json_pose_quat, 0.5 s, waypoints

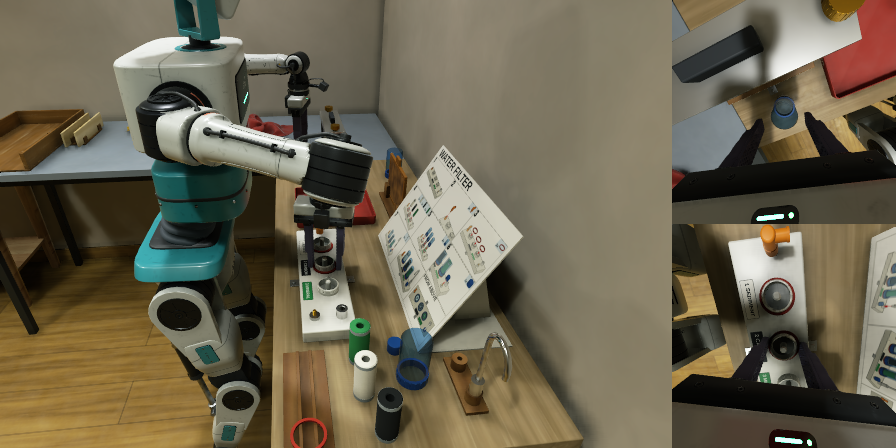R 309 -127 43, 0 1 -100, 97 -24 0, 56. L 267 437 131, 0 0 -100, -23 -97 0, 76. Base. Camera 260 -941 648, 8 85 -52, 100 -9 0
{"right": {"position": [0.309, -0.127, 0.043], "rotation": [0.002, -0.787, -0.617, -0.002], "gripper": 0.056}, "left": {"position": [0.267, 0.437, 0.131], "rotation": [0.001, -0.993, 0.118, -0.002], "gripper": 0.076}, "base": [0.000, 0.000, 0.000]}

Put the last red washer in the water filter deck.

{"right": {"position": [0.309, -0.128, 0.061], "rotation": [0.002, -0.787, -0.617, -0.003], "gripper": 0.076}}
